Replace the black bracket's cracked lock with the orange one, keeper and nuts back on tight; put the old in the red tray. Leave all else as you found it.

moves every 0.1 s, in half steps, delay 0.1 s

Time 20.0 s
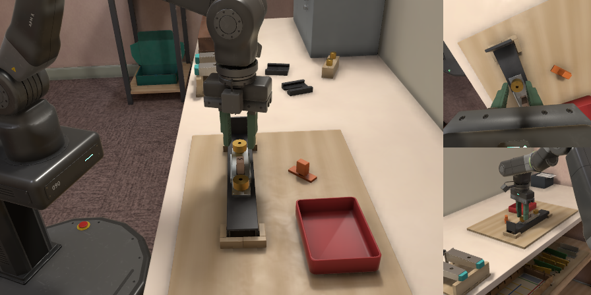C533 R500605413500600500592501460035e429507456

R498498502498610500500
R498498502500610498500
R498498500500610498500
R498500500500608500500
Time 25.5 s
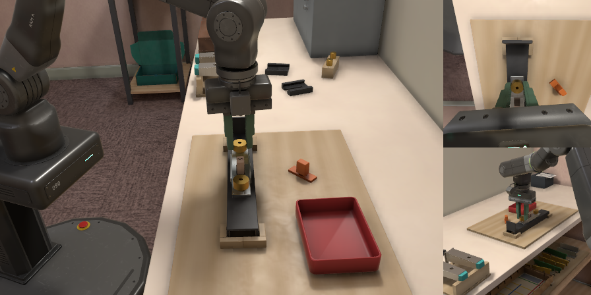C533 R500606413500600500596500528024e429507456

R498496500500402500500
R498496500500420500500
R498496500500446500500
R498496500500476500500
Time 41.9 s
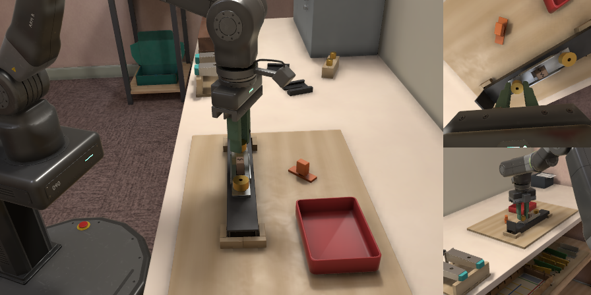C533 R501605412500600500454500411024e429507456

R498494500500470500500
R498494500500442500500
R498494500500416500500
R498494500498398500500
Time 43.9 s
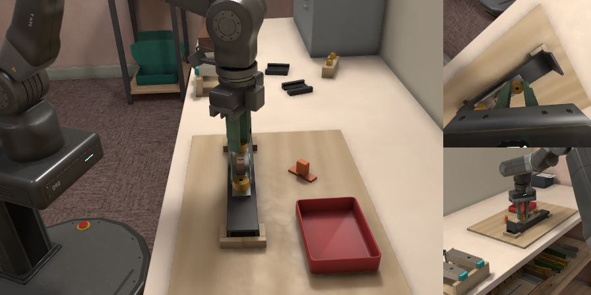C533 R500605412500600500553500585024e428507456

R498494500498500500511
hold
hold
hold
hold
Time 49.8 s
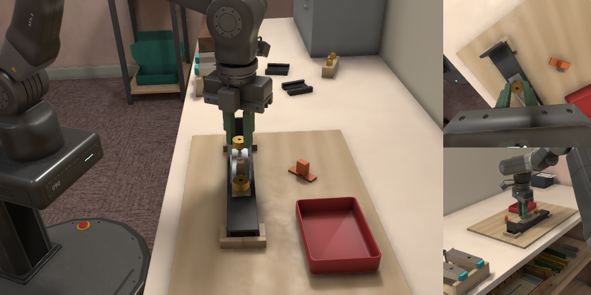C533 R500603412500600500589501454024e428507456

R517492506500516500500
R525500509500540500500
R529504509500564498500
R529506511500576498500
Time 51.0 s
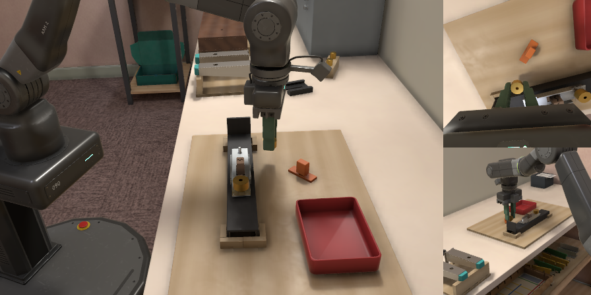C533 R516609416500600500464500407024e440516457

R508526503500574500500
R506522503500558498500
R504518504500540498500
R500510502500522500500
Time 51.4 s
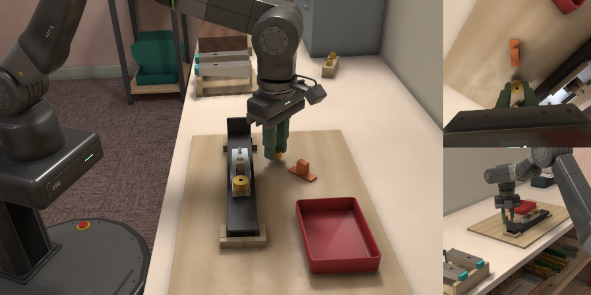C533 R518614417500600500426500433024e442518456

R498506500
hold
R498500500500500500500
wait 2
R498500500500500500518
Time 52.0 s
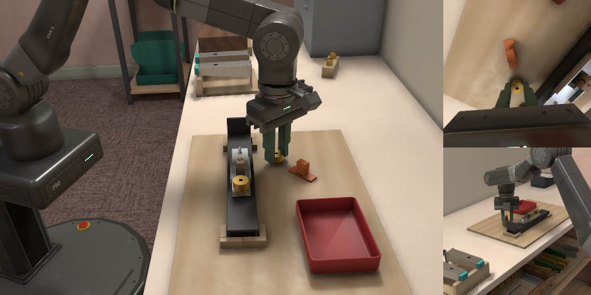C533 R518616417500600500420500440024e443519456

hold
hold
hold
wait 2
R498494500
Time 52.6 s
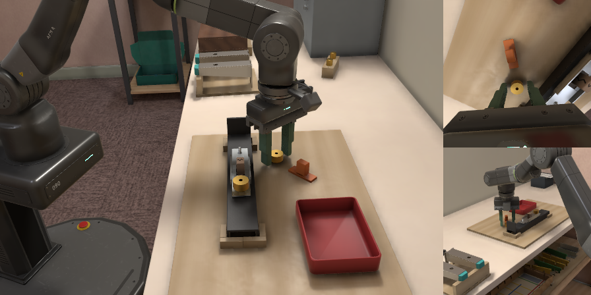C533 R518616417500600500420500440042e443519456

R498486500
R498474496500510500500
R493460491500524500500
R488450481500544500500
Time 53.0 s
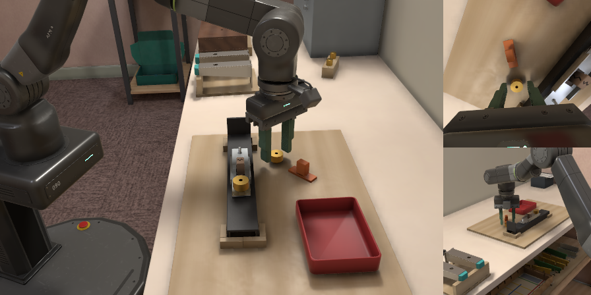C533 R518613417500600500418500443042e442518456

R483450472500564500500
R478458464500578500500
R475466456498584500500
R472478449498584500500
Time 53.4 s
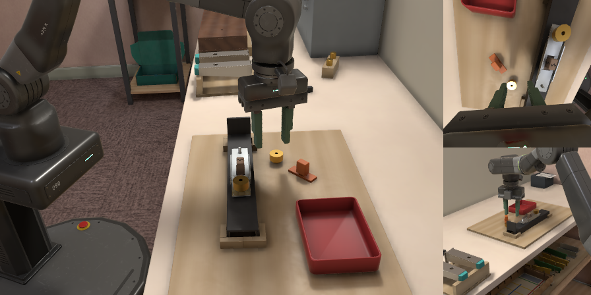C533 R515603411500600500401500485042e438515454

R468490443500584498500
R465496441500586498500
R465498441500586500500
R465498441500582500500
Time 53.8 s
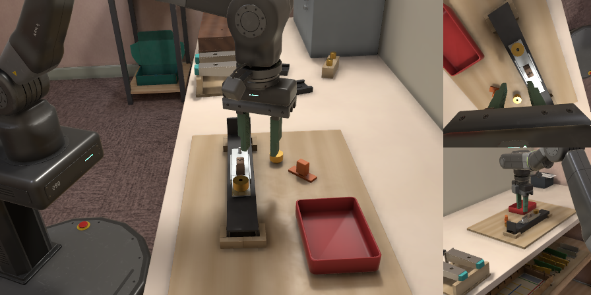C533 R508600399500600500412500548042e435514449

R468498443500580500500
R473498455498566500500
R481500470498544500500
R488498485500524500500
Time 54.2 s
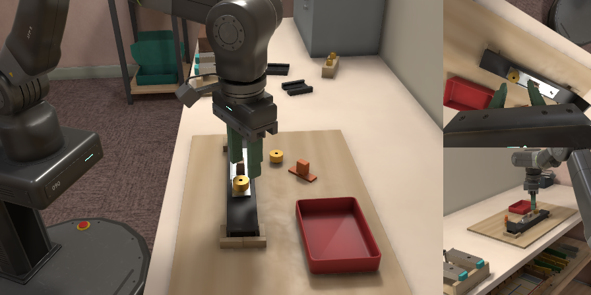C533 R501600386500600500457500590042e432515443

R495498494500510500500
hold
hold
hold
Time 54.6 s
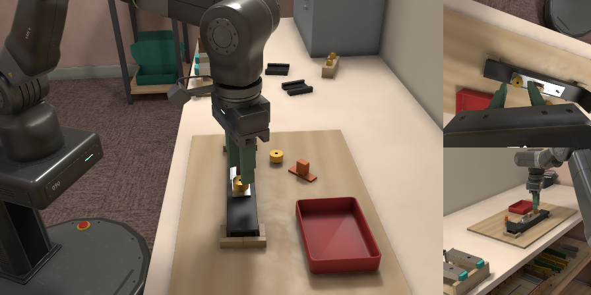C533 R500600384500600500464500593042e432515442

hold
R498502502
R498508502
R498516502500502500500
R498522502
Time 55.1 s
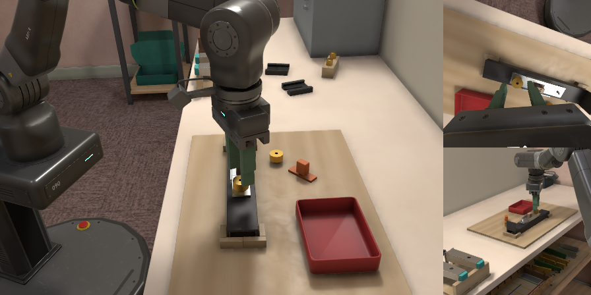C533 R500602384500600500464500593042e433515442

R498518502
R498512500
hold
hold
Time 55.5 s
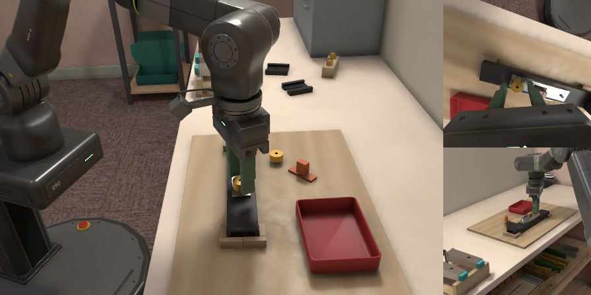C533 R500606384500600500464500593042e433516441

hold
R498498502500502500460
R498498502500502500460
R498498502500500500460
hold
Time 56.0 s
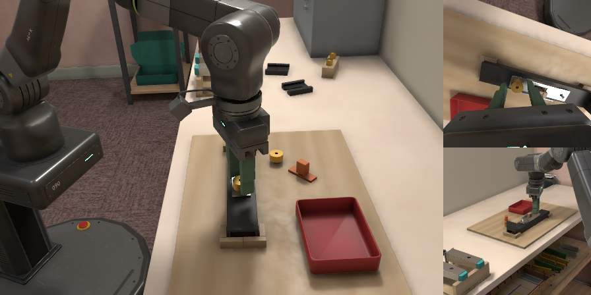C533 R500606385500600500465500594040e433516441

R498498502500500500471
hold
R498498502500492500500
R498498502500480500500
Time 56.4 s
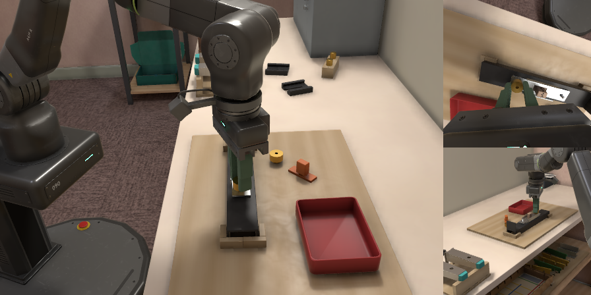C533 R500606385500600500465500594024e433516441

R498498502500454500500
R498498502500420500500
R498498500500398500500
R498498500500392500500
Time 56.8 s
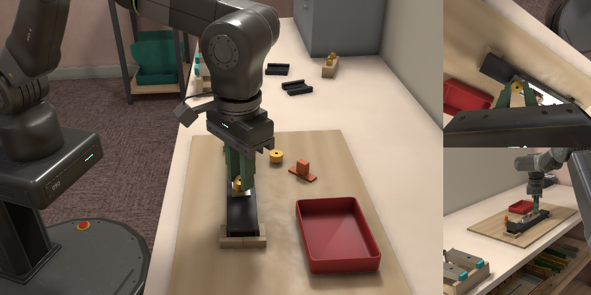C533 R500606385500600500427500568024e433516442

R498498502500392500500
R498498502500392500500
R498498502500392500500
R498498502500392500500
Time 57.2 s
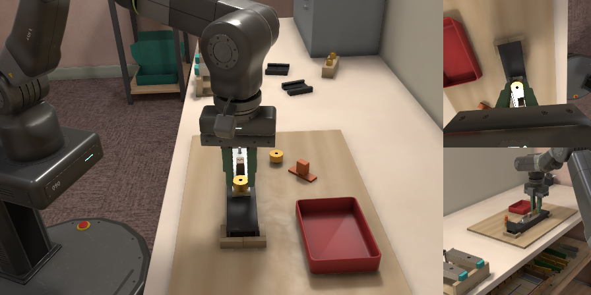C533 R500606385500600500400500503024e433516442

R498498502500392500500
R498498500500392502500
R498498500500392502500
R498498500500392500500
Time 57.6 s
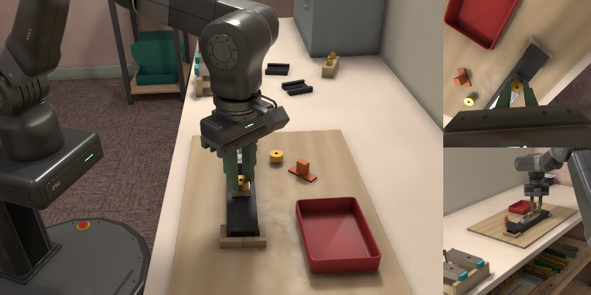C533 R500606385500600500430500429024e433516442

R498498500500392500500
R498498500500392502500
R498498500500392502500
R498498500500392502500
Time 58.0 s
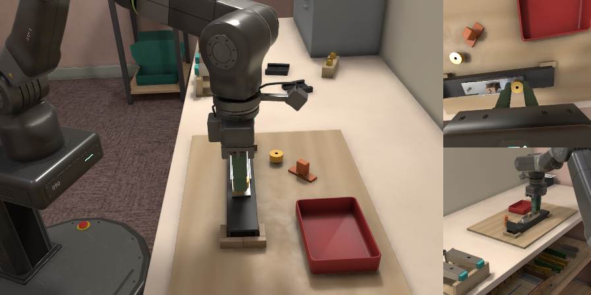C533 R500606385500600500505500400024e433516442

R498498500500392500500
R498498500500390500500
R498498500500390502500
R498498500500392500500
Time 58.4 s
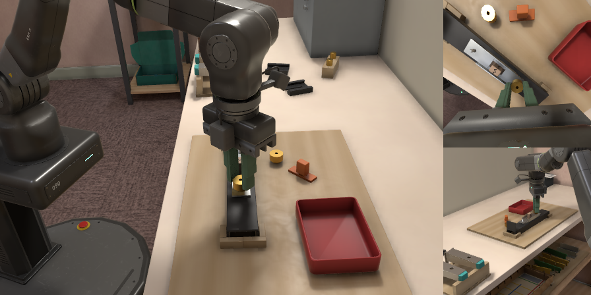C533 R500606385500600500583500444024e433516441

R498498500500392500500
R498498500498392500500
R500498500500392500500
R500498500500392500500
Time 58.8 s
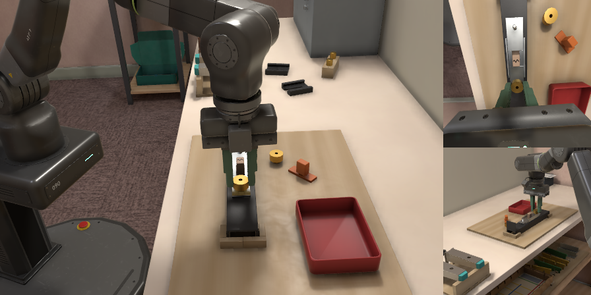C533 R500606385500600500599500513024e433516441

R500498500500410500500
R500498500500440500500
R498498500500468500500
hold
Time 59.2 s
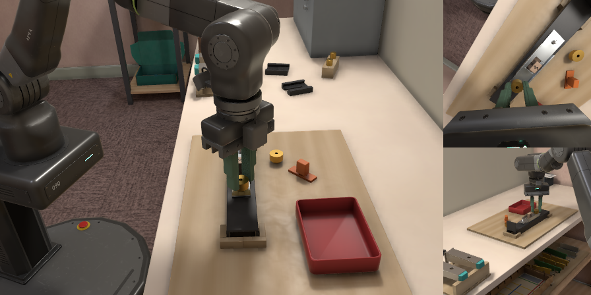C533 R500605385500600500571500571024e433516441

hold
R500498500498500500511
hold
R500498500500500500500
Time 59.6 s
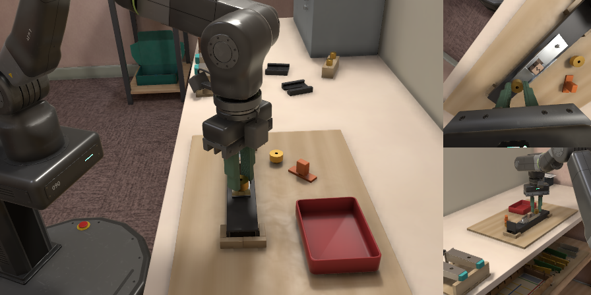C533 R500605385500600500567500574024e433516441

hold
R498498502500504500500
R498496502498528500500
R498496502498554500500
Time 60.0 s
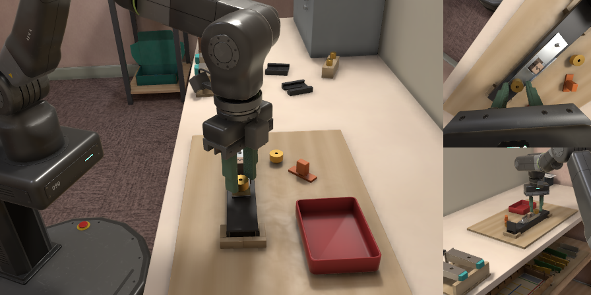C533 R500605384500600500570500572035e433516441

R498498502500580500500
R498498502500600500500
R498496502500608500500
R498496502500610500500
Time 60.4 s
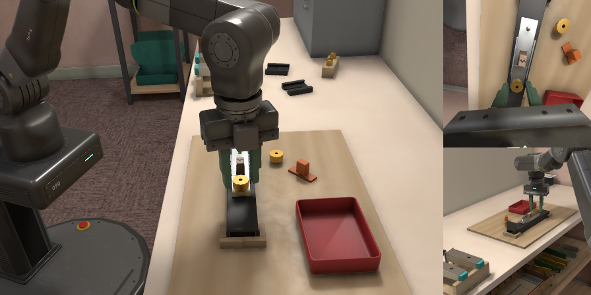C533 R500605385500600500600500505035e433516441

R498498500500610500500
R498498500498610500500
R498498502498610500500
R500498502500610500500
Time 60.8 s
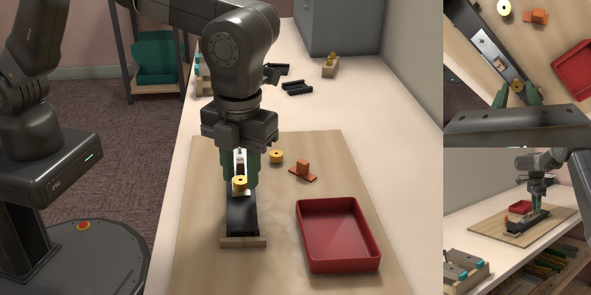C533 R500605385500600500570500429035e433516442

R500500500500610500500
R498500500500608500500
R498498502500608500500
R498498502498610500500
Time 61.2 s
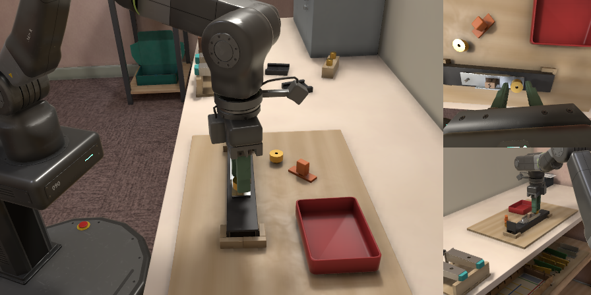C533 R500605384500600500505500400035e433516441

R498498502498610500500
R498498502500610498500
R498498500500610498500
R498498500500610500500
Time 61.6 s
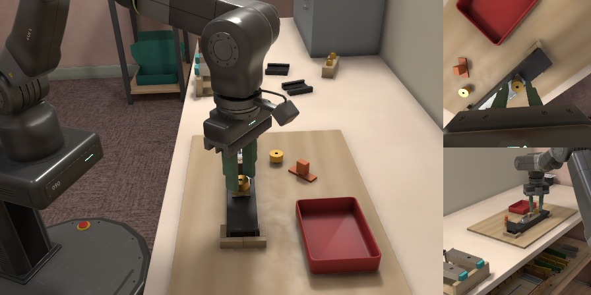C533 R500605384500600500422500437035e433516442

R500500502500610500500
R500500502500610500500
R498500502500608500500
R498498500500608500500
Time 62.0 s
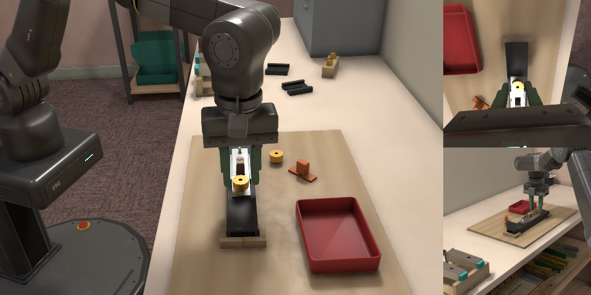C533 R500605385500600500401500516035e433516441

R498498500498610500500
R498500502498610500500
R498500502500610498500
R498500502500606498500
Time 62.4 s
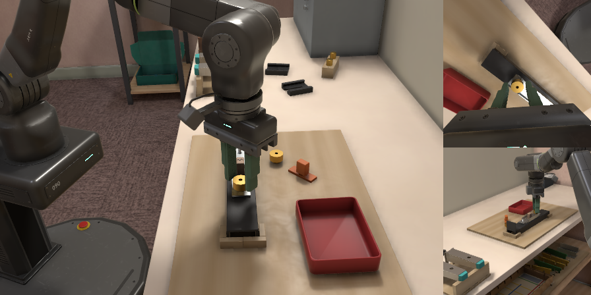C533 R500605385499600500437500578035e433516441

R498500500500590500500
R500500502500568500500
R500500502500538500500
R498498502
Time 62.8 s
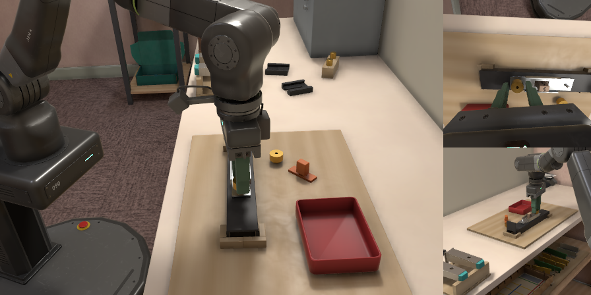C533 R500606385500600500493500600035e433516441

hold
R498498500
R498498500498500500485
hold
hold
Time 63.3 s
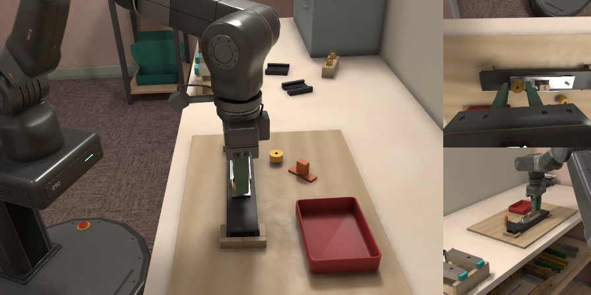C533 R500606384500600500495500600034e433516441

hold
R498498500500496500500
R498498502500474500494
R498498502500446500500
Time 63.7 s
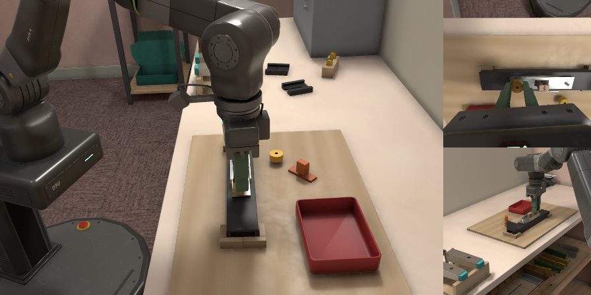C533 R500606385500600500491500600024e433516441

R498498502500418500500
R498498502502400500500
R498498502502392500500
R498498502502390500500
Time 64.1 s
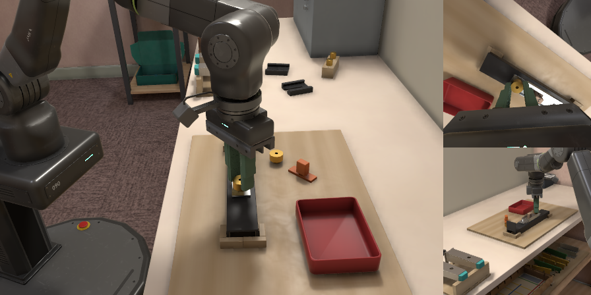C533 R500606385500600499433500574024e433516442

R498498502502390500500
R498498502502390502500
R498498502500390502500
R496498502500390502500
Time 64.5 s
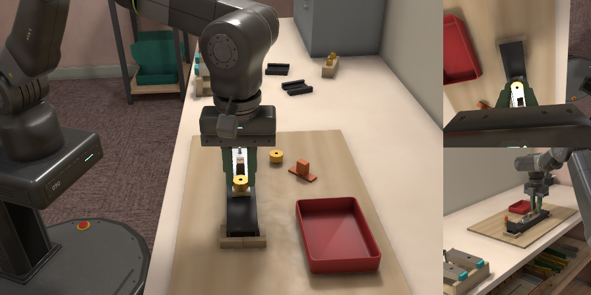C533 R500606385500600500401500489024e433516442

R496498500500392502500
R496498500500392502500
R496498500500390502500
R496498500500390502500
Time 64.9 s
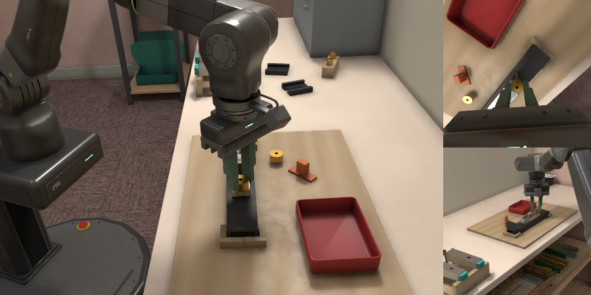C533 R500606385501600500442500419024e433516442

R496498500500390502500
R498498500500390502500
R498498500498390502500
R498498500498390502500
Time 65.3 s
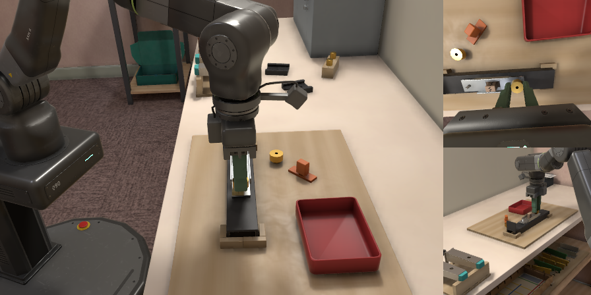C533 R500606385500600500511500401024e433516441

R498498500498390500500
R498498500498390500500
R498498500498390500500
R498498500500390500500
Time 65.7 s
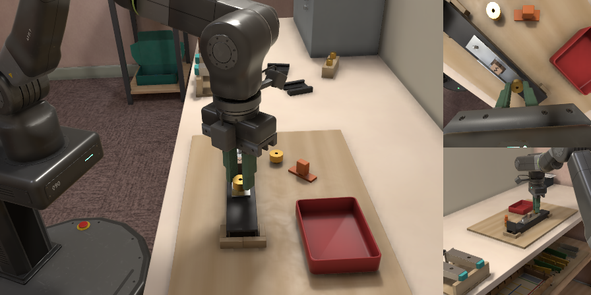C533 R500606384500600500587500450024e433516441

R500498500500390500500
R500498500500390500500
R500498500500390500500
R500498500500394500500
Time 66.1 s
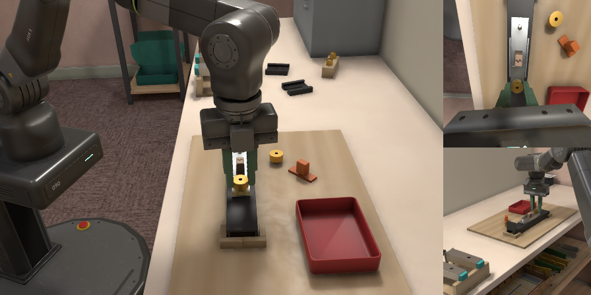C533 R500605384500600500598500521024e433516441

R500498500500410500500
R500498500500432500500
R500498500500462500500
hold
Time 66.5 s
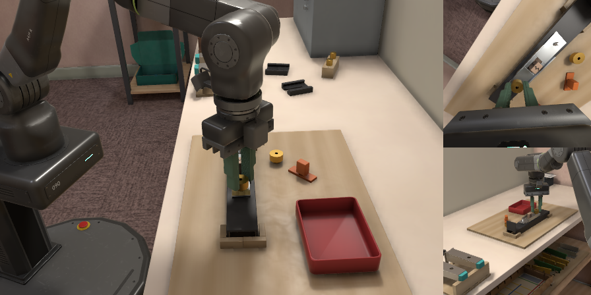C533 R500605384499600500568500573024e433516441

hold
R500498500500502498511
hold
R500498500500500500500
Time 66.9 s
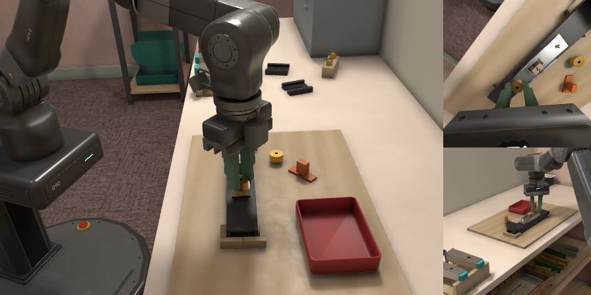C533 R500605384500600500567500575024e433516441

hold
R498498502500506500500
R498496502500528500500
R498496502500554500500
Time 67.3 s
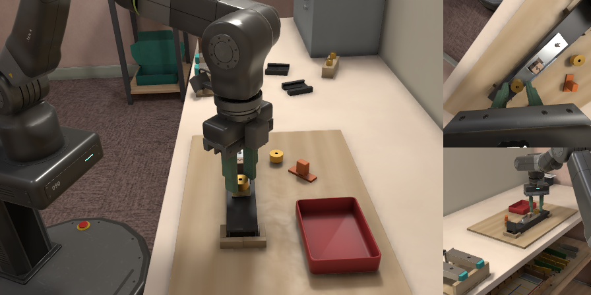C533 R500605384499600500573500568035e433516441

R498498502500580498500
R498498500498600498500
R498496500500608500500
R500496502500610500500
